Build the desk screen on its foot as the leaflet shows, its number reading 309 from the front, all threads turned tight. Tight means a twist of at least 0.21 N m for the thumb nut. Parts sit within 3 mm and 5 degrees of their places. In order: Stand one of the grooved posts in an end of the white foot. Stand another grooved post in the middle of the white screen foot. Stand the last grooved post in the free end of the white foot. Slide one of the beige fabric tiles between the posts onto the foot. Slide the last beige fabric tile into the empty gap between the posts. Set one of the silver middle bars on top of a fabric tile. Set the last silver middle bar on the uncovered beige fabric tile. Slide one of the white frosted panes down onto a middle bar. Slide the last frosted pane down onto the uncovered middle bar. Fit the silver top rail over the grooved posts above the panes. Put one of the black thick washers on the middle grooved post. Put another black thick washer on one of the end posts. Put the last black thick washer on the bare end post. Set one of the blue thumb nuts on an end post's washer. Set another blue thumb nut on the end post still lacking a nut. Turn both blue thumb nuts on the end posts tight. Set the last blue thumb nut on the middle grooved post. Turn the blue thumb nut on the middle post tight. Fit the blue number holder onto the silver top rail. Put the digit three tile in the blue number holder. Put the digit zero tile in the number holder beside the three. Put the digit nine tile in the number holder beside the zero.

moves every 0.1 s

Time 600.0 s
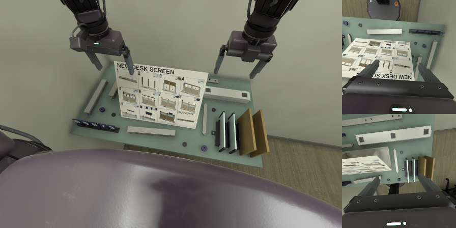C561 R554585339500600500598500482110e595504277 L450585342500600500402500518110e401501286

R501499498 L500499498
R500497499 L500497499
R500492499e498493502 L500491499e503492503
R500484498e499485502 L501484498e502483503
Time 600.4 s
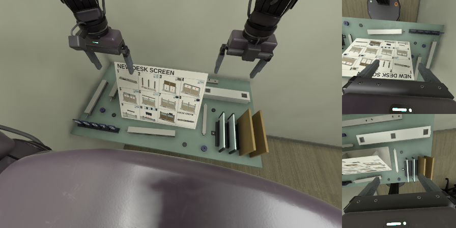C561 R554585339500600500598500482110e595504277 L450585342500600500402500518110e401502286

R501477498e499479502 L501477498e502478502
R501473498e497478501 L500473498e503477501
R501475498e497479502 L500475498e503478501
R500478498e498480502 L501478498e503479503
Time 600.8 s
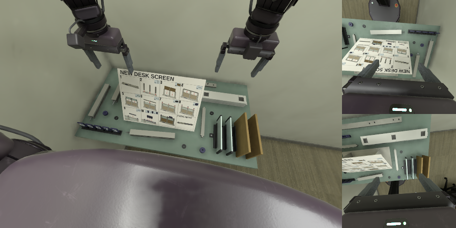C561 R554583339500600500598500482110e595504277 L450583342500600500402500518110e401501286

R500481499e498481503 L501480499e503479503
R501481499e498481503 L501480499e503479503
R501480499e499481502 L500479499e502480503
R500479498e499480502 L500479498e502480503
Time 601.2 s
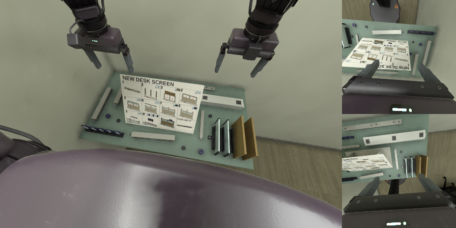C561 R554584339500600500598500482110e595504276 L450583342500600500402500518110e401501286

R500481498e499481503 L501482498e502480503
R501487498e499484504 L501487498e502483505
R501495498
hold
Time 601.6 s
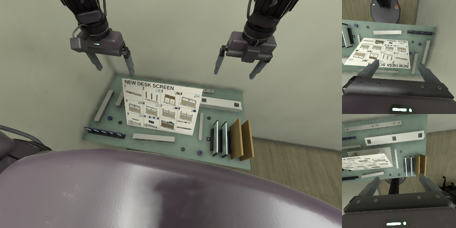C561 R554585339500600500598500482110e595504277 L451586342500600500402500518110e401501287

hold
hold
hold
B500499500
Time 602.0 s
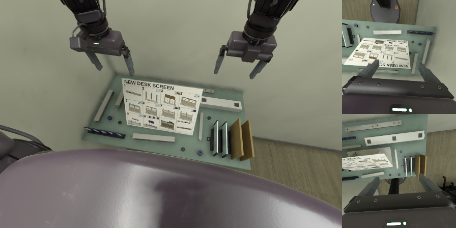C561 R554585339500600500598500482110e595504277 L450585342500600500402500518110e401501286

B500490500
B500478500
B501471500
B501474499
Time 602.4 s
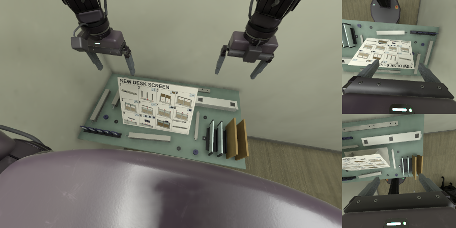C561 R555585339500600500598500482110e595504277 L452585342500600500402500518110e401501287

B500486499
hold
hold
hold
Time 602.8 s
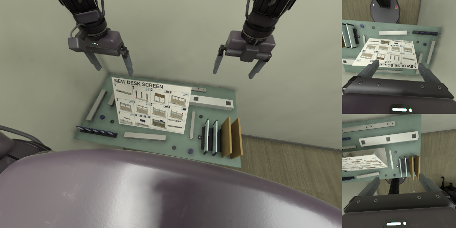C561 R552585340500600500598500482110e593503277 L449585342500600500402500518110e399501286

hold
hold
hold
hold
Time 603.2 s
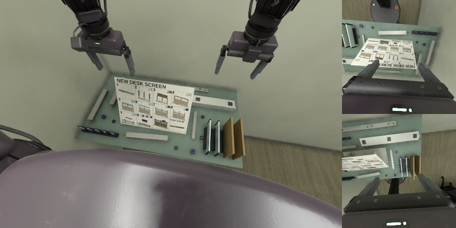C561 R554585339500600500598500482110e595504277 L451585342500600500402500518110e401501286

hold
hold
R496499499 L496500499
L497500499
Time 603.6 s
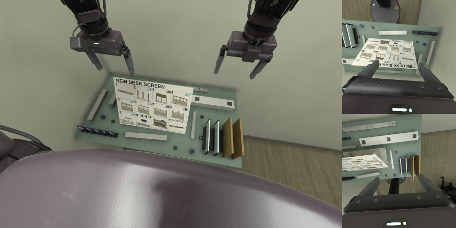C561 R554585339500600500598500482110e595504277 L451585342500600500402500518110e401501286

L497499499
L496498499501499500500
L493497499501498500500
L489497499501498499500e496499494
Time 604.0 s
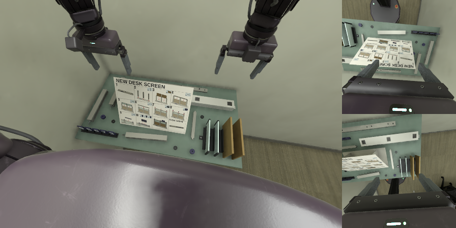C561 R554585339500600500598500482110e595504277 L447585343500600501401500516110e399502285

L485497500501498498500e495499491
R499499498 L481498499501497498500e492501490
L479498499501497498500e490503490
L478499499502497497500e489504488
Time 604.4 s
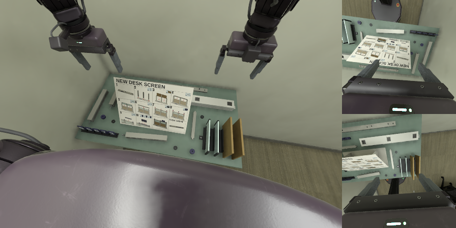C561 R554585339500600500598500482110e595504277 L439584343504600502401504512110e395503280

L477500498502497497500e488506486
L477501495501497496500e487508486
L478503494501496495500e486510485
L479505493501497495500e486512485
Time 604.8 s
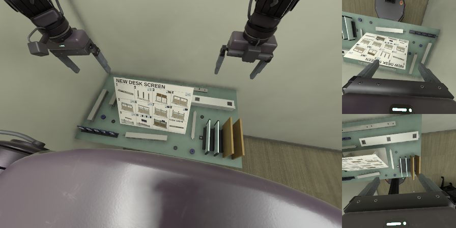C561 R554585339500600500598500482110e595504277 L429586342511599505401511507110e388507272

L480508492501498494500e486514485
L483511491500499493500e485517486
L487513490500500492500e485520487
L492516490500501491500e486521488
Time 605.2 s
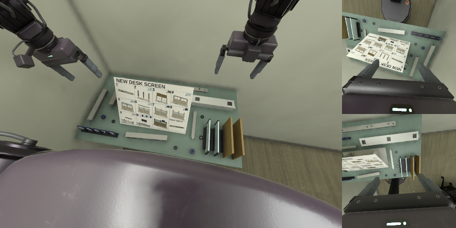C561 R554585339500600500598500482110e595504277 L422591338523597505403523506110e381515264

L498518490500502490500e487524491
L504519490501504490500e487528493
L509519491501506490500e488531497
L513519492501507491500e491530502
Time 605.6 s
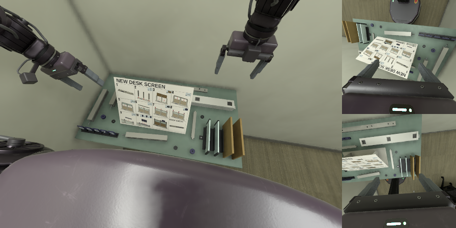C561 R554585340500600500598500482110e596504277 L424600335539592504408538513110e375527260

L517519494502509491500e492531504
L522517495504511491500e495533507
L525515497505513492500e496532510
L528513498505514493500e499531516
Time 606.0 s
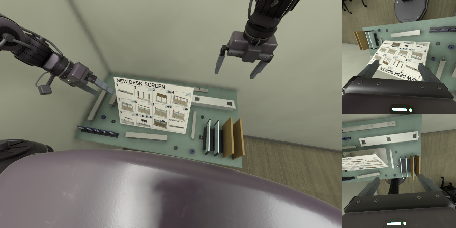C561 R554585340500600500598500482110e596504277 L434608334551586501418548532110e373540261

L530512500505516494500e501528521
L531510501506517494500e504524523
L532508500507518495500e505522522
L532506499508519497500e507520525
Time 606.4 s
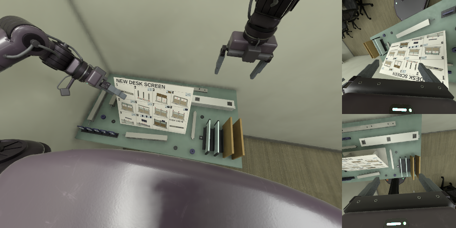C561 R554585339500600500598500482110e596504277 L445612335557582496432550553110e374550270

L531505499508519499500e509516528
L529504499508520500500e511507529
L527502499508520501500e512500529
L525502499508520502500e514496528
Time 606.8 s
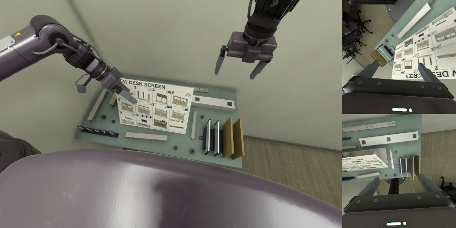C561 R554586339500600500598500482110e596504277 L459614336554583488455541579110e378553281

L521502499509520503500e513493528
L516501500509519504500e514491525
L512500501509519505500e515488524
L509500502509518506500e517485522
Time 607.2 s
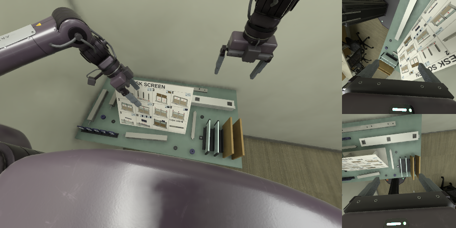C561 R554585339500600500598500482110e595504277 L465615336544588484479527594110e383549292

L505499503509517508500e516482521
L501498504508516508500e515481518
L498498505507514508500e514480515
L494498506507513509500e513478512
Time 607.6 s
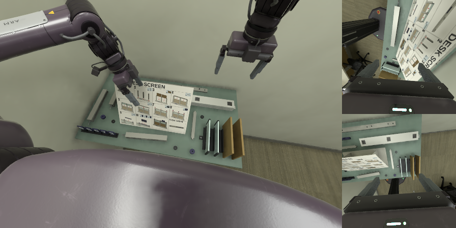C561 R554585339500600500598500482110e595504277 L465615339531594486497516599110e389541299

L492496507507512509500e513478510
L491495507507511509500e513479508
L490494507506510508500e512480506
L489493508506509508500e512481505
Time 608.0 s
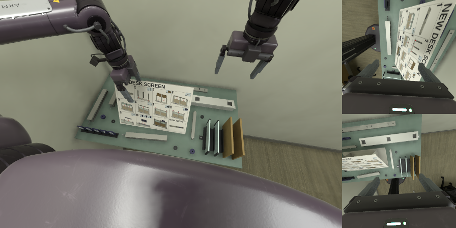C561 R554585339500600500598500482110e595504276 L460612343515599492515506599110e393532301

L488494508505508508500e511482504
L489494507504506507500e510484503
L490493505504505506500e509486502
L491494504503504505500e508488502
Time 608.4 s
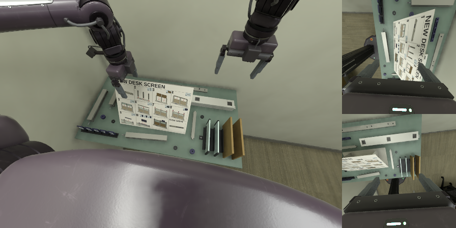C561 R554585339500600500598500482110e595504276 L455610346504600497523502597110e397525302

L492495503502503504500e507491502
L494496502502502504500e506493502
L496497501502502503500e505495502
L499497500
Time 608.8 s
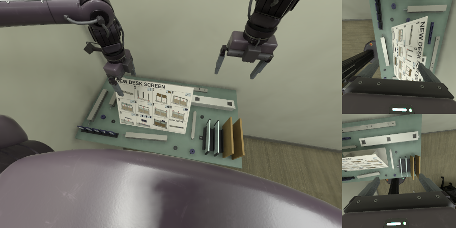C561 R554585339500600500598500482110e595504277 L453609348500600500527500596110e398522301

hold
hold
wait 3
L501499497
hold
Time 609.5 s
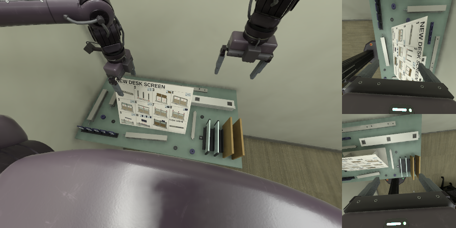C561 R554585339500600500598500482110e595504277 L453609347500600500527500596110e398521301

hold
R506503498500497500500 L496503498500497500500
R513508497500492500500 L491510497500492500460
R524516496500486500500 L482520496500485500460
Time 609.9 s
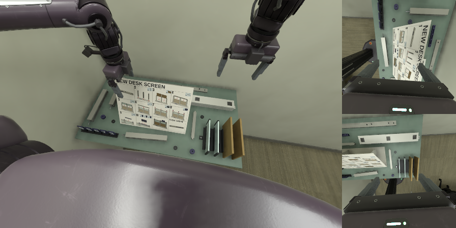C561 R558588339500600500600500491110e597504276 L450612347500600500518500598110e397523301

R534523495500480500500 L473528495500478500460
R543529494500474500500e518510491 L465536495500473500500
R547531493500471500500 L460539497501470500500
R544529493501473500500e520517492 L457540502501470500460
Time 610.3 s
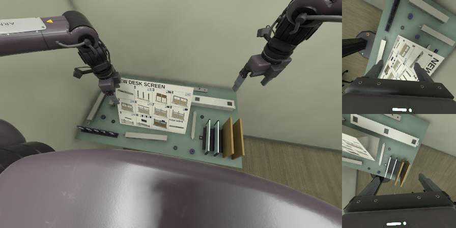C561 R576601337500600500596500530110e605508272 L434628346500600500476500597079e388533295

R538525494501476500500e518518495 L457539508500471500464e489524494
R527518496500483500500e512516498 L457537514500472501500e493525499
R517511498500490499500e508513501 L456537517500472501500e498523501
R508505498500495499500e503508502 L457538518501472500500e501520505
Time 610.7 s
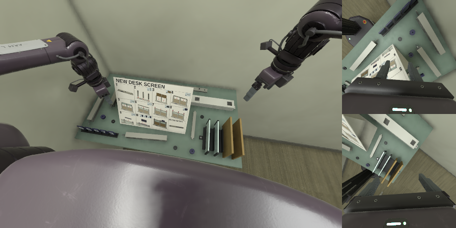C561 R587608336500600500586500550110e612516269 L414645353500600499437501578050e384543293

L460539517501472500500
L466543515501470500500
L473546514501468500500
L480544512501470501500
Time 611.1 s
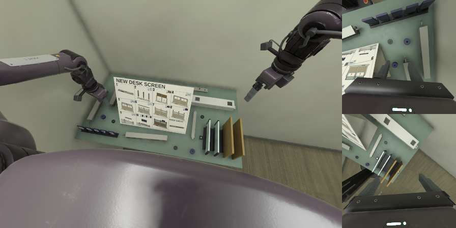C561 R587608336500600500586500551110e613516269 L401663358500600499411501546050e388551298

L487539510501474501500
L493528507501482500500
L497517504501489500500
L499507501501495500500
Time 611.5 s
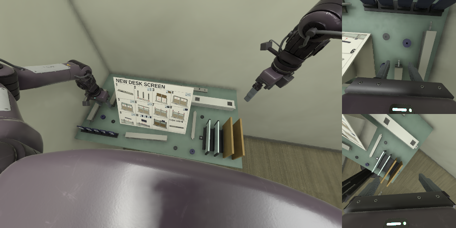C561 R587608336500600500586500551110e612516268 L396677362500600500402500518050e393560302

hold
L501498498500500500500
hold
hold
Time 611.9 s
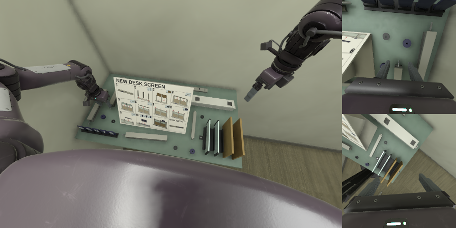C561 R587608336500600500586500551110e613516269 L396677362500600500401500517050e393560303

hold
R501499498 L501499499
R502499497
L501498499
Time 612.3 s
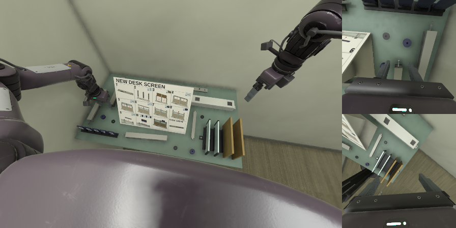C561 R587608336500600500586500551110e613516268 L396677362500600500401500517050e393560303

hold
hold
hold
B502500500
B509501500
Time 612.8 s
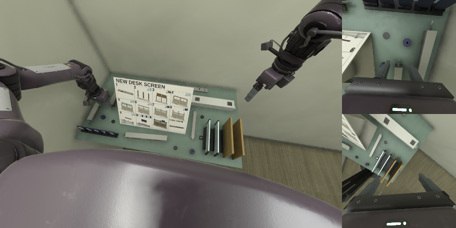C561 R587608336500600500586500551110e613516269 L396676363500600500402500517050e393560303

B518502501
B526503502
B533504503
B539505504
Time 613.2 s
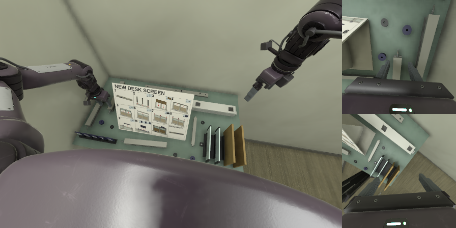C561 R587608337500600500586500551110e612516268 L396677363500600500402500517050e394560303

B542505504
B542505504
B539505503
B535505503
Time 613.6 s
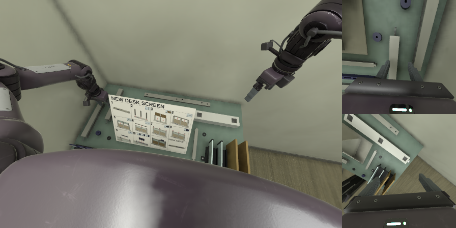C562 R587608335500600500586500551110e613516265 L396677362500600499402500517050e393560300

B530504503
B523502502
B514501501
hold
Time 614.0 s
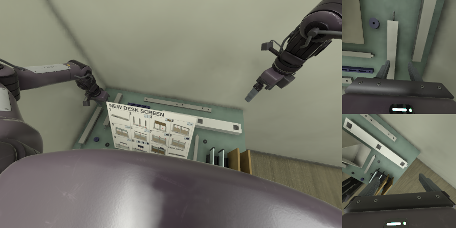C562 R587608335500600500586500551110e613516266 L396677361500600499402500517050e393560301

hold
hold
hold
hold
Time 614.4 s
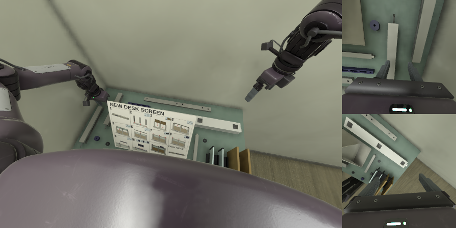C561 R587607336500600500586500551110e613516269 L396676363500600500401500517050e393560304

hold
hold
hold
hold
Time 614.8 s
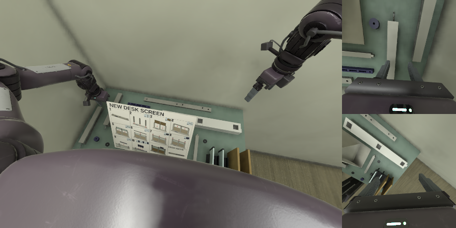C561 R587608336500600500586500551110e613516268 L396677362500600499402500517050e393560303

hold
L504500499
L508502501
L513504503
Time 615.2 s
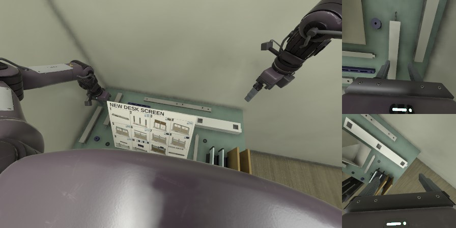C561 R587608336500600500586500551110e613516269 L398678363500600500402500517050e394560304

L515504504
L513503502
L509502500
L505501499
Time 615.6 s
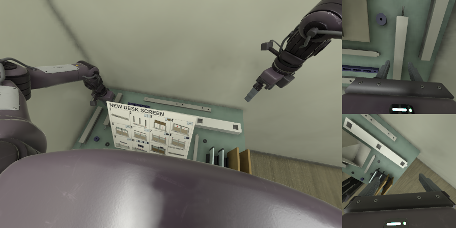C561 R587608336500600500586500551110e613516268 L403679364500600500402500517050e396562306

hold
hold
hold
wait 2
L500498498
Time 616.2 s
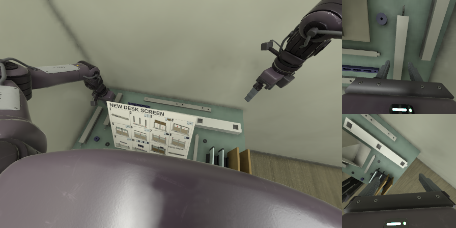C561 R587608336500600500586500551110e613516268 L403680364500600500402500517050e397562306

hold
hold
hold
L500502498
L501506498
